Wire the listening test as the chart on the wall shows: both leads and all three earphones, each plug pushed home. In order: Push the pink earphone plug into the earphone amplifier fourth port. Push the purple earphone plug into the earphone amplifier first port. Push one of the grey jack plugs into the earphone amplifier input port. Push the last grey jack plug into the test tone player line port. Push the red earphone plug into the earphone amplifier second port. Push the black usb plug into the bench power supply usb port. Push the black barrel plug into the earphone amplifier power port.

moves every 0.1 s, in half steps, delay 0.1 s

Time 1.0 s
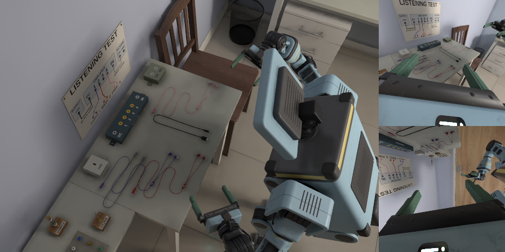C559 R561791479433520428574518436110e647838532 L519789352461524589592515536110e556849284

hold
R500496500 L500496500
R502488499e506484501 L502488499e506486494
R502478499e510470501 L502478499e511474491
R502466499e509460499 L502468499e512464493
R500458500e506454498 L500458500e509456492
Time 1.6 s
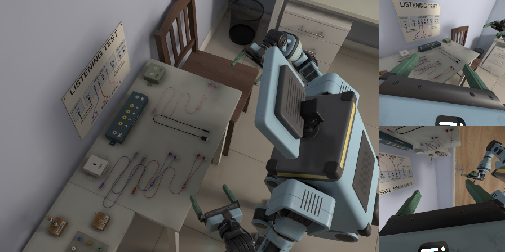C559 R561786479433520428574518436110e648832532 L520784352461524589592515536110e558843282

R500452500e506448501 L500450500501500502500e507446489
R500448500501500502500e502446503 L500446500e503444486
R500450500e501452502 L500452500e502448489
R500458500e502458499 L500458500e503456493
R500462500e503462498 L500464500e505460497
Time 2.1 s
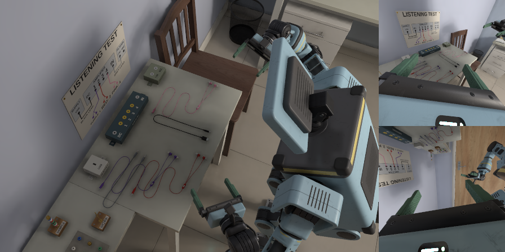C559 R561772479433520428574519436110e649818533 L520770352461523589592515536110e559829279

R500460500e502460499 L500462500e505460497
R500458500e502456499 L500458500e502456496
R500456500e502456499 L500456500e501454494
R500460500e502458499 L500458500e502456496
R500460500e502458499 L500460500e503458498
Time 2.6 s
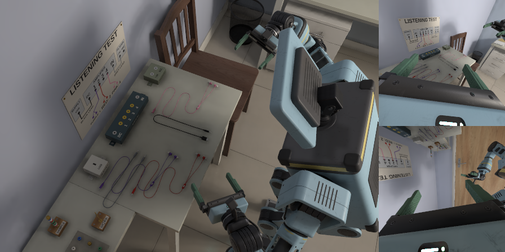C559 R561761479433520428574519436110e649807533 L520759352461523589592515536110e560817278

R500462500e503458498 L500462500e504460500
R500456500e503456498 L502456499e505456497
R500456500e503456498 L502456499e505456497
R500458500e505456497 L500458500e505456497
R500460500e505456497 L500460500e506458498
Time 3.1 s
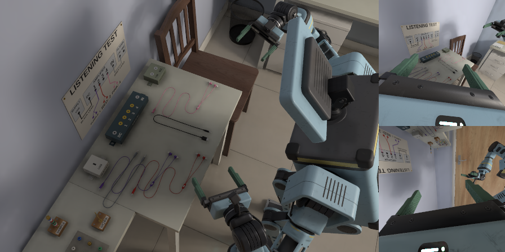C559 R561749479433520428574519436110e650795532 L520747352461523589592515536110e561805277

R500458500e507456496 L500458500e506456498
R500460500e507454496 L500458500e508456497
R498464501e508456495 L498464501e511458498
R498474501e512462493 L498474501e515468502
R498488501499500498500e514474491 L497486499e515478502
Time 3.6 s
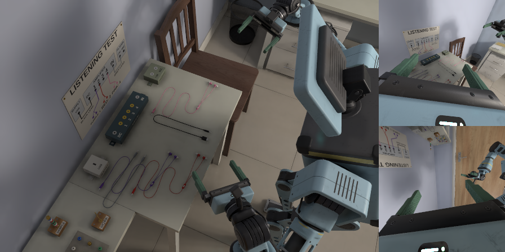C559 R561739479433520428574519436110e652783530 L520737352461523589592515536110e563794277

R498498501e507488496 L497498499499500498500e511488498
R498502501 L498502501
hold
hold
hold
